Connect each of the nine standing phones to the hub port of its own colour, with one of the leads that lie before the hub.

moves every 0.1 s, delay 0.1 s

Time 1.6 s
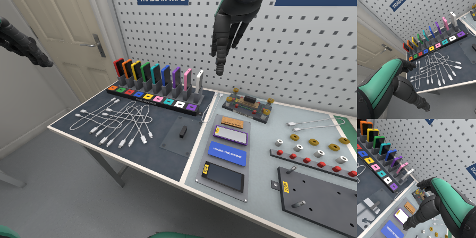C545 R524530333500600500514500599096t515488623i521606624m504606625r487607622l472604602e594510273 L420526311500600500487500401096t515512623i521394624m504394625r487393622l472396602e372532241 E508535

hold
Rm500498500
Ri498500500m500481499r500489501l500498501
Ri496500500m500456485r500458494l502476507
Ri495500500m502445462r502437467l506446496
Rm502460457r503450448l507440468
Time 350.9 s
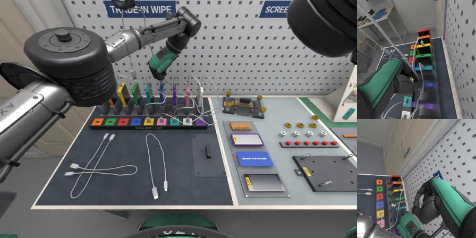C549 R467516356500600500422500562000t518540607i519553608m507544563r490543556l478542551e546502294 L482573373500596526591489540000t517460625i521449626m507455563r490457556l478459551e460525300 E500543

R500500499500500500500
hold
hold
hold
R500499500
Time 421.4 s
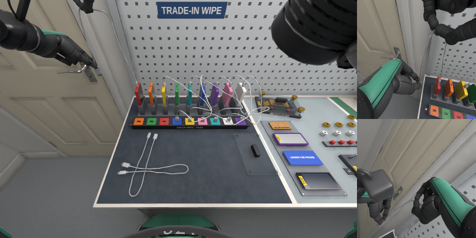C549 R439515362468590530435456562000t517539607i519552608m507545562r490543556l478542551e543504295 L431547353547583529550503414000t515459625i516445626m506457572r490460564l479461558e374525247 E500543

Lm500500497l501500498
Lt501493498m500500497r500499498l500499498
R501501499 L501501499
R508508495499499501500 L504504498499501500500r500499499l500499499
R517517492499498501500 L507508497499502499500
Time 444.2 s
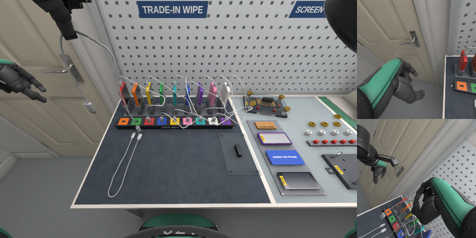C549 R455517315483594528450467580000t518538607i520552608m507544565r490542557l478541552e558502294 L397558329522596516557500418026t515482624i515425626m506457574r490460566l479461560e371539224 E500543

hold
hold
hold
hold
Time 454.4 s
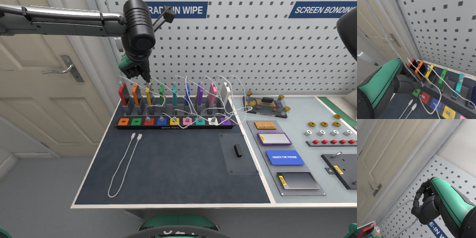C549 R465493356464582544447443563000t518538607i520552608m507544565r490542557l478541552e568508296 L472562354516596523578502437000t515460626i516446626m507455563r490459557l478459552e408508287 E500543

R472511515 L502500504500496500500r499498499
R485519512 L503500506500493500500
R503528507e510512503 L505500508501491500500
R517531503 L507500511501488500500
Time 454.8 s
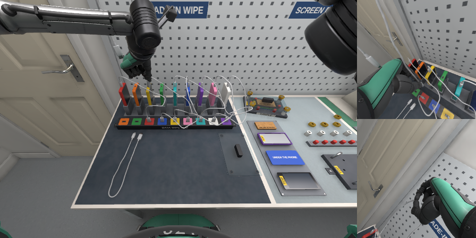C549 R457500361464583543447444563000t518538607i520552608m507544565r490542557l478541552e560509297 L473562356514596524582502443000t515460626i516446626m507455563r490457556l478459551e411508289 E500543

R521528500500500501500 L509500513501486500500
R518523499 L509502515501484501500
R513519499 L509505517501482501500
R508513500 L508507518502482500500e537504513
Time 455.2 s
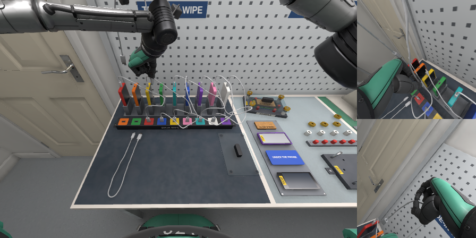C549 R464511361463582544447443563000t518538607i520552608m507544565r490542557l478541552e568516298 L475562362509596527592503461000t515460625i516446626m507455563r490457556l478459551e420508294 E500543

R506509500 L509509517502482500500
R504504500 L509509516502483500500t501487495i502514495
L509510515501484500500t501486495i503515495
L507508514501485500500t501485495i503516494
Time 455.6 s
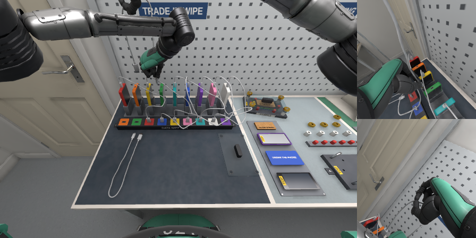C549 R466515362464582544447443563000t518538607i520552608m507544565r490542557l478541552e572519298 L479567369501595530599503485000t515460625i516447626m507455563r490457556l478459551e435512298 E500543

L506507512501487500500t501484495
L505506510502490500500
L504505508501492501500
L503503505501494501500t500486496i501515495
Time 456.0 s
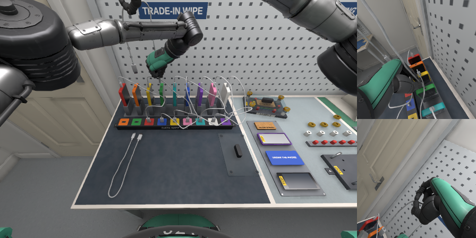C549 R466515362464582543447443563000t518538607i520552608m507544565r490542557l478541552e572519298 L481570374496595531600503502000t516459625i517446626m507455563r490457556l478459551e447517300 E500543

R500500499 L503502504501496500500t500490497i501511496
Lt501491497i502510497m500500501r500500501l501500501
L500500500500499500500m500501502r500501502
Lm500501503l501501502
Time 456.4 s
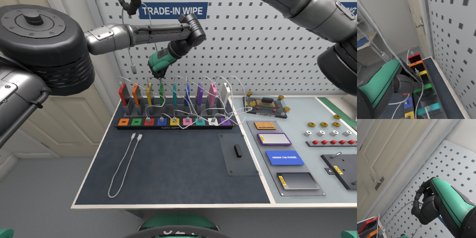C549 R466515361464582543447443563000t518538607i520552608m507544565r490542557l478541552e572519298 L482571375494595531600504508000t515460626i517447626m507455564r490457557l478459552e453520300 E500543

Li501510497
hold
hold
hold
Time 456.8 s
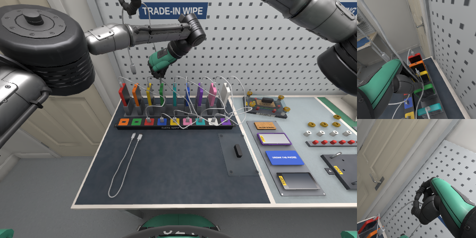C549 R466515361464582543447443563000t518538607i520552608m507544565r490542557l478541552e572519298 L482571375494595531600504508000t515460626i516447626m507456566r490458558l479460553e453520300 E500543

R500499500500502500500t500506497i500495497 L500500500500502499500i502509497
R500499500500504500500t500507496i500494497m500500499r500501499l500501499 L500501500500504499500r500500501
R499499499500505500500i501494497 L499501500500507499500
R499500499500505500500t501507496 L499501500500509499500i501510497m500500501
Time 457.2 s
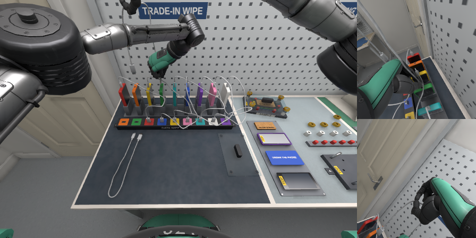C549 R467515362465582545449443565000t518538607i519551608m507544564r490543557l478542552e572518298 L482571375496595531600503504000t515460625i517446626m507456566r490458559l479460553e451519300 E500543

R499500499500505500500m500501499 L499501500500509499500
R500500499500505500500 L500501499500508499500
R500499499500505500500 L500503499500506499500
R500500500500505500500 L500505500500504499500
